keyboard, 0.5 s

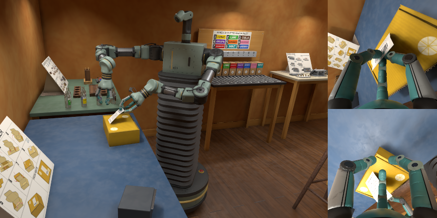R -347 491 1402, -9 100 -4, 93 10 35, 30, tips 0 -23 147, 20 11 147, -19 11 147. L -224 506 1310, -77 57 -29, -4 41 91, 0, tips 0 9 145, 9 -4 145, -5 -2 145. Base. Camera 660, 2 35 94, 100 -5 0

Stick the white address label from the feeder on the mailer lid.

R> d47 f20 s83 L> d16 f33 w7 x1
